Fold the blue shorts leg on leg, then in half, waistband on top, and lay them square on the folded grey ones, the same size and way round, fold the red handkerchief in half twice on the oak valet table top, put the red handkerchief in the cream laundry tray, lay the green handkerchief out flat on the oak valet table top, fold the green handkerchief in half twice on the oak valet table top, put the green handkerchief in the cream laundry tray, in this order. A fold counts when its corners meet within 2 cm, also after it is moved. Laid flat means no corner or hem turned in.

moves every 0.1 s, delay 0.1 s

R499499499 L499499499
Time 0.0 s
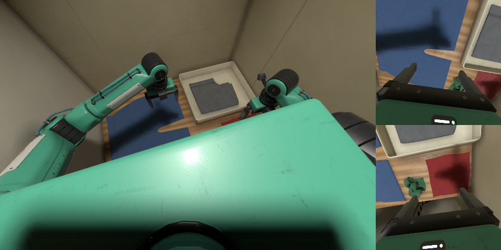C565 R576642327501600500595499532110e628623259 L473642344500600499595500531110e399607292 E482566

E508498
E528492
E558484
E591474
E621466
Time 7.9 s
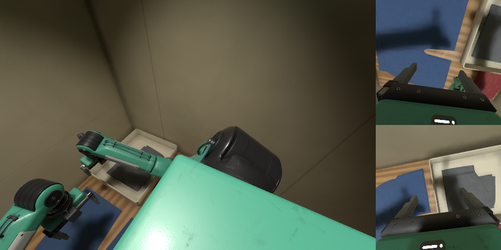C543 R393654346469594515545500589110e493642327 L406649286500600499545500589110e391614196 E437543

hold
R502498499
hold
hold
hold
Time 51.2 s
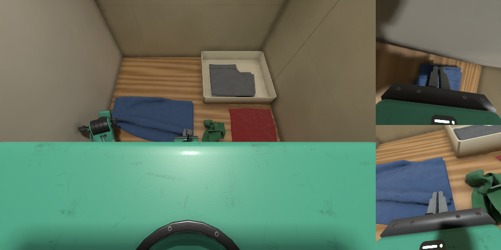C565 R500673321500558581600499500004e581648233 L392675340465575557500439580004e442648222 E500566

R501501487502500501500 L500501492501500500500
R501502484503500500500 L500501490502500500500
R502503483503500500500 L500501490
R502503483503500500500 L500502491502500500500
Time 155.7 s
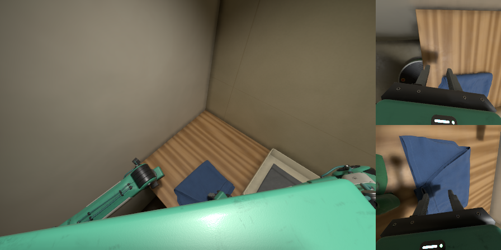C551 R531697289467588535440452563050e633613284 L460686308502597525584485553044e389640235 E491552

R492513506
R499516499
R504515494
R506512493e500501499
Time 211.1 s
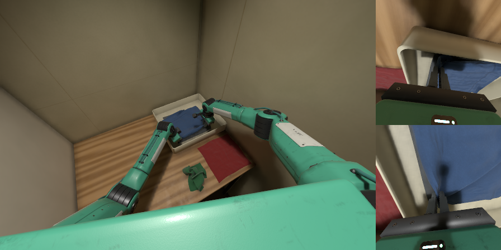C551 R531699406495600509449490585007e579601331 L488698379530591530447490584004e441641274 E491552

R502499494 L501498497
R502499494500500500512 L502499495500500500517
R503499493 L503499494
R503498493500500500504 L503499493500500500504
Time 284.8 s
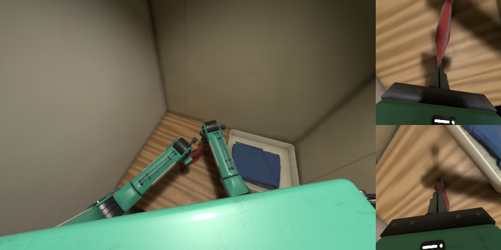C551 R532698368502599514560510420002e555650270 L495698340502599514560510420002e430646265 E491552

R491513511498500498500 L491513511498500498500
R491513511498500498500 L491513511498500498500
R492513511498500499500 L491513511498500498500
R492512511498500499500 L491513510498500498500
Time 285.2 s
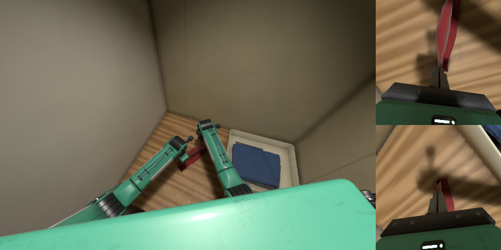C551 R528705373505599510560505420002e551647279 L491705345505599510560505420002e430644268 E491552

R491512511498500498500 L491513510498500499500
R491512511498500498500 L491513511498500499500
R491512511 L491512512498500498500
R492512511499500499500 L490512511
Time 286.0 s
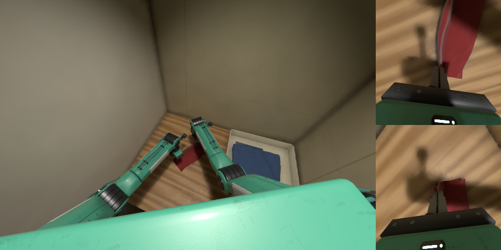C551 R521717384510599504560497420002e544637296 L483717355510599504560497420002e432640275 E491552

R492510510498500498500 L492511509498500499500
R494509508498500498500 L493509508498500499500
R496506506 L495507506498500499500
R497504504499500499500 L496505505499500499500
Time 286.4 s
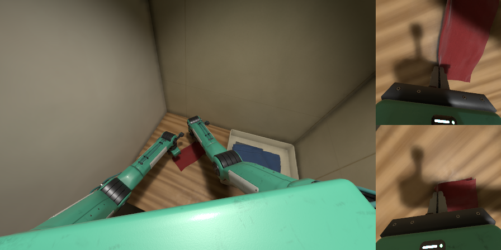C551 R518721387512599501560493420002e540629306 L480721359512599501560493420002e434638279 E491552

L498501502
hold
hold
hold
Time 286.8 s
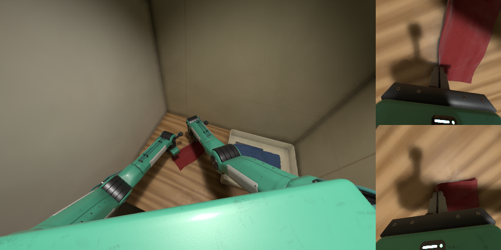C551 R517722388512599500560493420002e539626309 L480722360512599500560493420002e434638280 E491552

hold
hold
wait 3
R500498497500500500516 L500499499500500500516
hold
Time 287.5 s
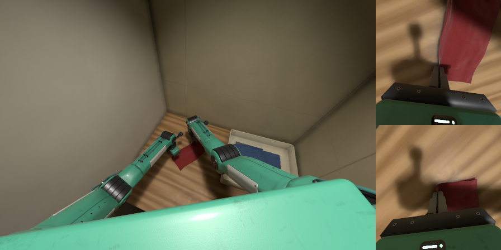C551 R517722388512599500560493420002e539627309 L480722360512599500560493420002e434638280 E491552

hold
hold
R501498499500500500516 L500499499500500500516
hold
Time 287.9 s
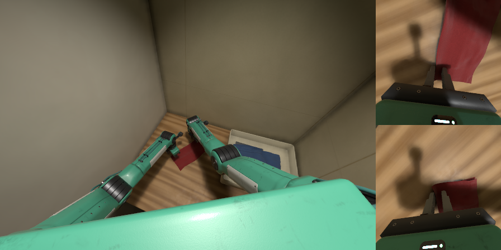C551 R517722388512599500560493420018e539627309 L479722360512599500560493420018e434637280 E491552

hold
hold
R500493497501500500510 L500493498500500499510
R501484497502499501500 L499484497500499498500
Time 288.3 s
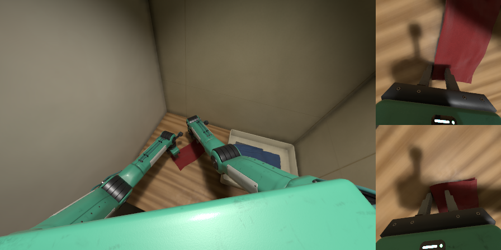C551 R517722388512599500560492420043e539628308 L480722360513599500560493420043e434638280 E491552

R501477495502497502500 L497477496501498498500
R500473493501493503500 L496474496502497497500
R497477492500488503500 L497477496502496496500
R495484492499484503500 L496484496502496496500
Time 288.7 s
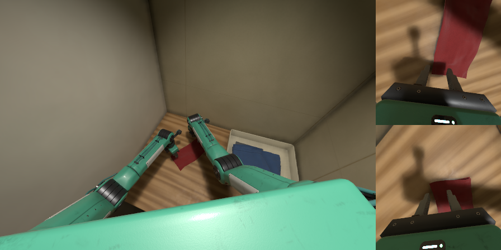C551 R517714387510599503564496423044e541634300 L479714359516599502562492422044e429639277 E491552

R495490491498483503500 L496489497502497496500
R495492490498483503500 L494492498502497497500
R494494489498482503500 L494494498502496497500
R493495489498482503500 L495495497502496497500
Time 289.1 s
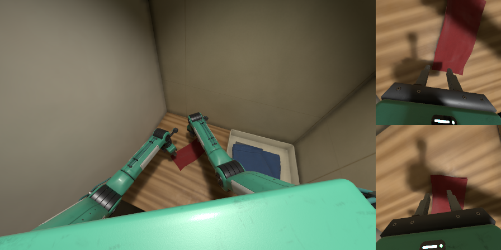C551 R515708383504600502582498443044e544638295 L477709358521598506566491425044e424641271 E491552

R494497489498482502500 L495495497502497497500
R494498489498482502500e508501500 L495495496502497497500
R495498489498482501500e508502500 L495495496502497497500
R496499489499482501500 L495495495501497497500
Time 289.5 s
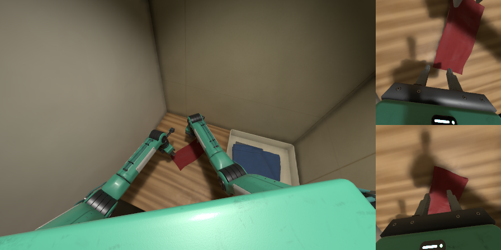C551 R513708379501600500593500464044e546639294 L475707357525596510568490428044e422643268 E491552

R495499488500482500500 L496496494501497498500
R495499488500482500500 L496496494501497498500
R494499488500482500500 L496496494501498498500
R495499488500482500500 L495496494501498497500
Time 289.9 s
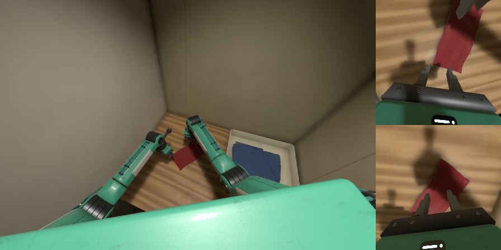C551 R510707375500600500600500493044e550642291 L472705355528595513571488431044e418644263 E491552

R495500488500482500500 L495497494501497497500e492500493
R495500489500482500500 L495497493501497498500
R495500490500482500500 L496496493502497498500
R496501490500482500500 L495497492502497497500
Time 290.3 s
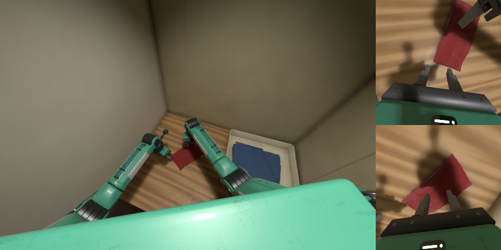C551 R508707371500600500599500516044e552643289 L471704353530594515573487433044e416645261 E491552

R497503490500482500500 L495497492502497497500
R496507491499482500500 L495497491502497497500
R496510492499483500500 L495498490501496498500
R497509493500485500500 L496497492501497498500
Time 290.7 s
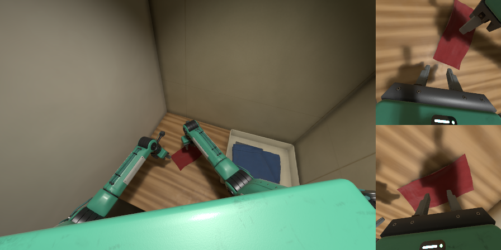C551 R506709367500600500591500541044e554643289 L468703350533592519576486436044e413646255 E491552

R498508494500488501500 L497498493501498498500
R499507495500491500500 L498498494501498498500
R500504497500494500500 L498499495501498499500
hold
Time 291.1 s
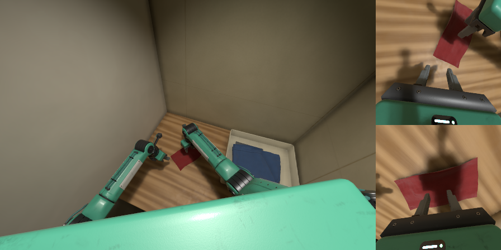C551 R505713365500600499581500558044e555643289 L467703347535591522578484439044e411647249 E491552

hold
L501499500
hold
R500499499
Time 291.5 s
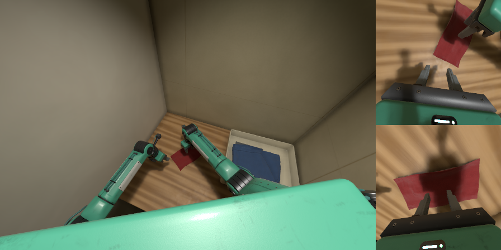C551 R505714365500600499581500559044e556643289 L467703347535591522578484440044e411647249 E491552

hold
L501499499
hold
L501499499
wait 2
R500503499501499500500
R500507499
R501511500500499500500
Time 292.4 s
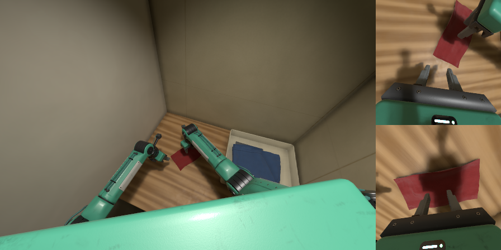C551 R505714365500600500580500560044e555643289 L467703347535591522578484440044e411647249 E491552

R501513501500498500500
R500514500
R500514500501498500500
R500510500
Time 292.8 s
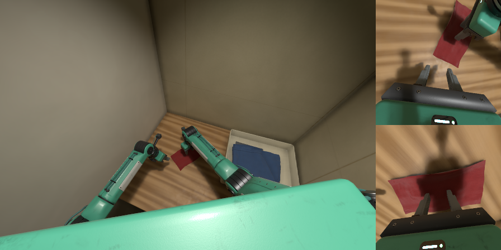C551 R505721365500600500579500561044e554643290 L467703347535591522578484440044e411647249 E491552

R500506500
R500502499
hold
hold
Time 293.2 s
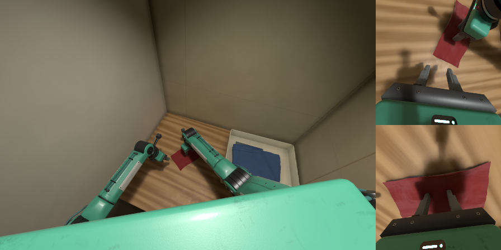C551 R505723365500600500578500562044e553643290 L467703347535591522578484440044e411647249 E491552

hold
R500500499
R500501499
R500502500
R501502499
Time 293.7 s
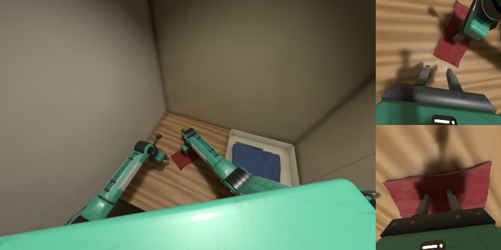C551 R504724365500600500578500562044e553642290 L467703347535591522578484440044e411647249 E491552

R501502499
hold
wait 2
R501502499500500500494
hold
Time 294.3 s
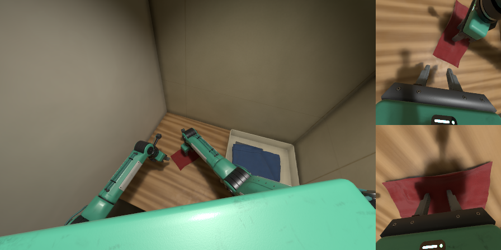C551 R504724366500600500578500562044e553642291 L467703347535591522578484440044e411647250 E491552

hold
hold
R501502499500500500495
hold
hold
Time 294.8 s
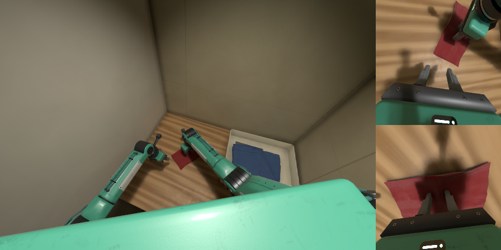C551 R504724366500600500578500562034e553642291 L467703347535591522578484440044e411647250 E491552

hold
R501502498501500500494
hold
hold
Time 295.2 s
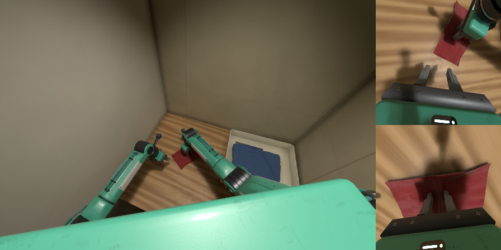C551 R504724366500600500578500562028e553642291 L467703347535591522578484440044e411647250 E491552

hold
R502502499500500499495
hold
hold
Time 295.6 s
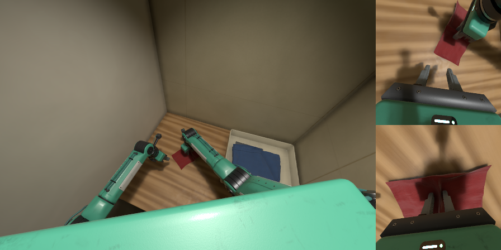C551 R504724366500600500578500562024e553642291 L467703347535591522578484440044e411647250 E491552

R501502498500500500500
hold
hold
R502502499500500500495
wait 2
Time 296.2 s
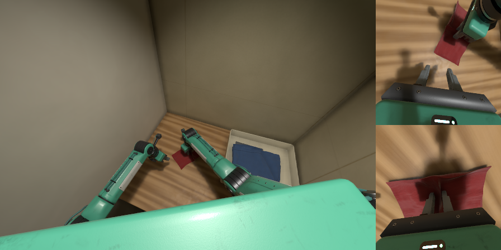C551 R504724366500600500578500562019e553642291 L467703347535591522578484440044e411647250 E491552

hold
R502501498500500500494
hold
R501502499500500500496
hold
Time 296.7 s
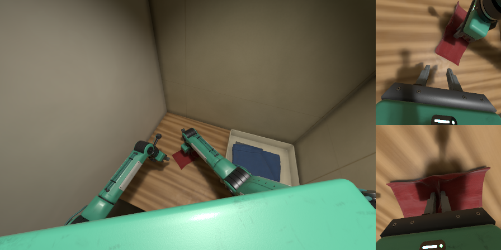C551 R505724365500600500578500562013e553642291 L467703347535591522578484440044e411647249 E491552

R501501498500500500495
R501501498500500500495
hold
R501502498
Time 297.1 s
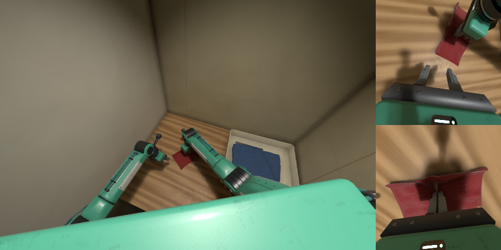C551 R504724365500600500578500562002e553642291 L467703347535591522578484440044e411647249 E491552

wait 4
R501501498
hold
hold
R501502498
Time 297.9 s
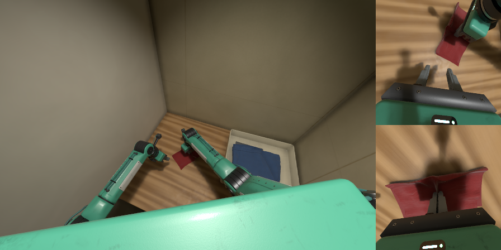C551 R505724366500600500578500562002e553642291 L467703347535591522578484440044e411647249 E491552

hold
hold
hold
hold
R501501498
hold
hold
R501502498
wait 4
R501501498
hold
hold
R501502498
hold
hold
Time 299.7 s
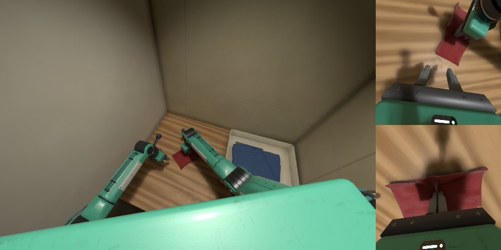C551 R505724366500600500578500562002e553642291 L467703347535591522578484440044e411647250 E491552

hold
hold
R501501498
hold
hold
R501502498
hold
hold
hold
hold
R501501498
hold
hold
R501502498
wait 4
R501501498
hold
hold
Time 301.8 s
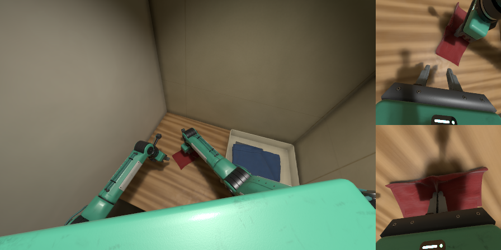C551 R505724366500600500578500562002e553642291 L467703347535591522578484440044e411647249 E491552

R501502498
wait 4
R501495498
R501488498
R500480499500499500500
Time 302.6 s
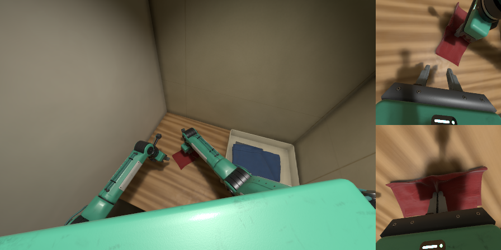C551 R505723365500600500578500562002e553642290 L467703347535591522578484440044e411647249 E491552

R500475499
R502472499501497500500
R504472499502496500500
R506472499501495501500
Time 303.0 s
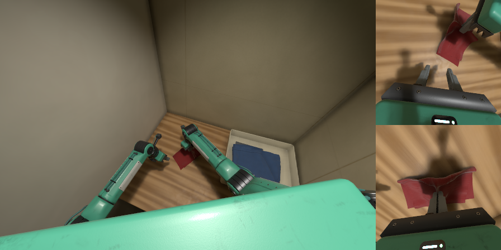C551 R505713365500600501576500565002e556643289 L467703347535591522578484440044e411647249 E491552

R507472500501495501500
R510472501501493500500
R511473502502491499500
R513475504502489498500
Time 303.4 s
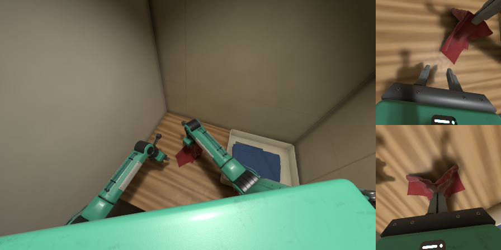C551 R509700366499600503569498572002e563644288 L467703347535591522578484440044e411647249 E491552

R514478505502488498500
R515484505502488498500
R513491505502487498500
R513495505502487497500
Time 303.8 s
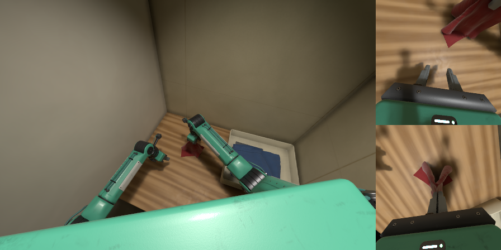C551 R514693368501600506557494582002e568643290 L467703347535591522578484440044e411647249 E491552

R512496504501487497500
R510497503501489498500
R508498503501490499500
R506499502501492499500
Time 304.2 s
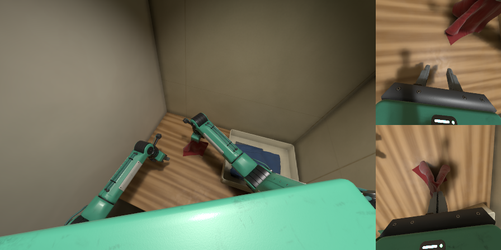C551 R518692370503600508541491591002e573641293 L467703347535591522578484440044e411647249 E491552

R504499501501494499500
R502499500
hold
hold
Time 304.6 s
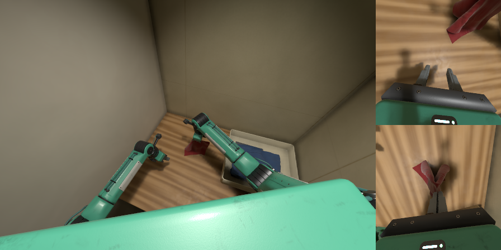C551 R520692371503599510535490593002e576640293 L467703347535591522578484440044e411647249 E491552

hold
hold
hold
R500500499
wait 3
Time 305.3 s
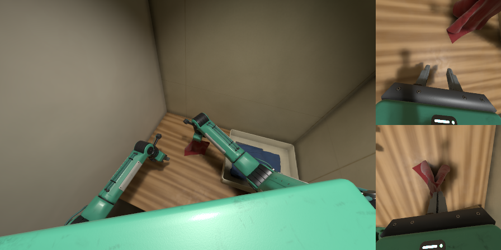C551 R520692371503599510535490593002e576640293 L467703347535591522578484440044e411647249 E491552

R499500502500502501500
R498501505500504502500
R496503508500507503500
R495504510501509504500
R494505512501510505500
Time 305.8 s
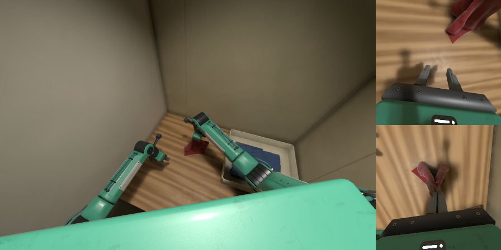C551 R518694374501600509542491590002e573640294 L467703347535591522578484440044e411647249 E491552

R495506512501510505500
R494507512501510505500
R494507512501510505500
R494507513501509505500
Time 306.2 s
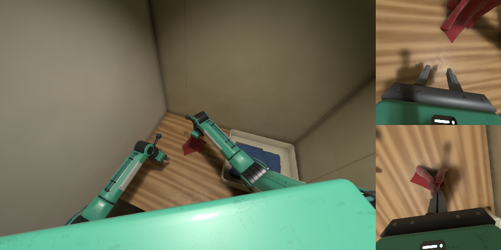C551 R516697379495599511555494583002e568640296 L467703347535591522578484440044e411647249 E491552

R494509513502509505500
R494510512503510505500
R494510512503510505500
R494510513503510505500
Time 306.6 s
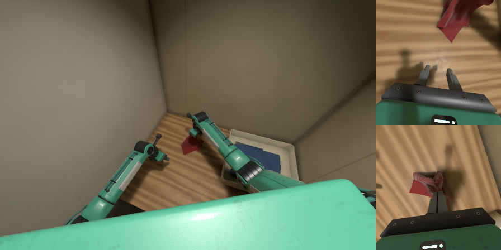C551 R513701385490598514567496574002e564639297 L467703347535591522578484440044e411647249 E491552

R494511514503510505500
R494512514503510505500
R493512513503509505500
R493513513504509505500
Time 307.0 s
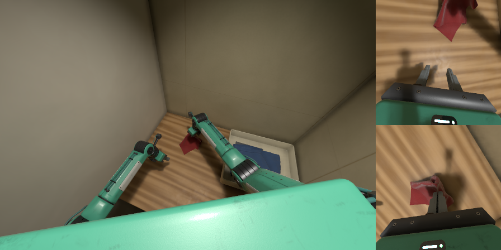C551 R511707391485597519577499564002e559638298 L467703347535591522578484440044e411647249 E491552

R493513514505508504500
R493513515505508503500
R493513515504508502500
R493513514504508502500
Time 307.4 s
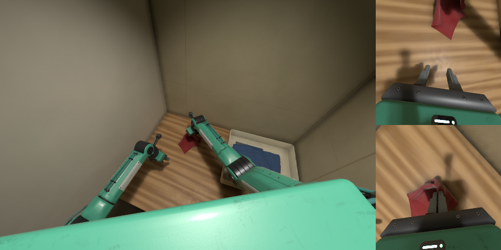C551 R508713397483595527584500554002e553636302 L467703347535591522578484440044e411647249 E491552

R493512514505507503500
R493510513505506503500
R494508512504505502500
R496506508503504501500
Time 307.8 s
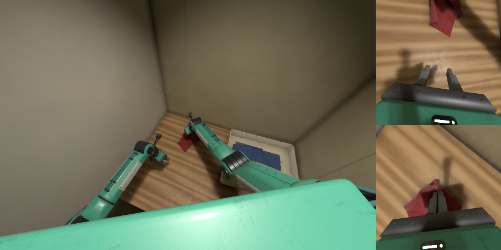C551 R505718403482593534588500547002e549633305 L467703347535591522578484440044e411647249 E491552

R497504506
R499501503501501500500
R500499500
hold
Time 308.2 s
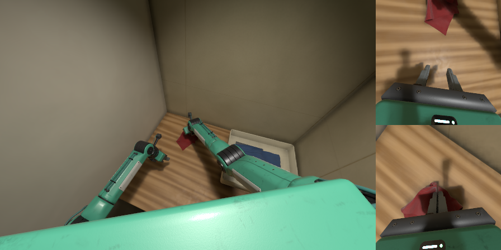C551 R503720406483591537590500543002e545629309 L467703347535591522578484440044e411647249 E491552

hold
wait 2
R501498498
hold
hold
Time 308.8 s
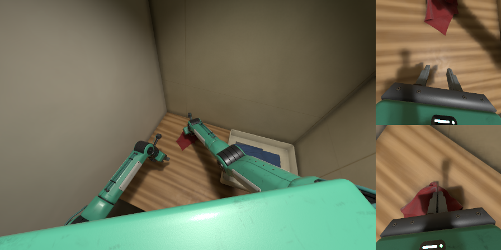C551 R503720406483591537590499543002e545629308 L467703347535591522578484440044e411647249 E491552

hold
R501498498500500500518
hold
hold
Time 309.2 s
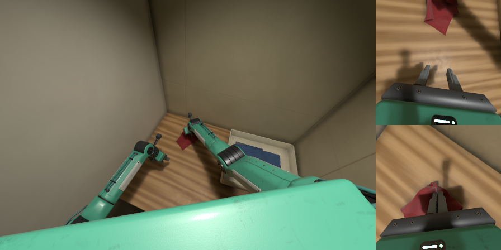C551 R503720406483591537590499543012e545629308 L467703347535591522578484440044e411647249 E491552

R500499499
R500499499500500500520
hold
hold
